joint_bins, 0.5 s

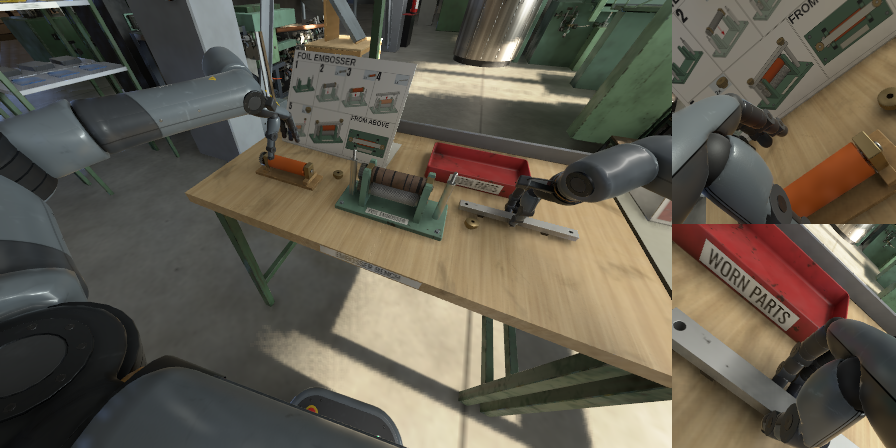R joints 68 82 -66 92 -107 57 -140, 633 -299 23, 1 0 -100, 99 -12 1, 21, tips 17 25 124, 25 63 125, 6 63 125, -14 63 121. L joints 74 85 -67 101 83 -57 28, 658 330 108, 0 0 -100, -99 16 0, 96, tips 17 9 123, 29 -103 125, 6 -103 124, -18 -103 121. Torso joints 528. Base. Camera 126 22 423, 65 19 -73, 27 -96 0

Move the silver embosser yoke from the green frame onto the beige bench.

129 129 128 128 129 129 128 95 128 121 127 129 139 127 128 138 127 127 137 128 128 128 128 128 128 128 128 254 128 128 128 128 128 128 128 128 128 128 128 128 128 128 128 128
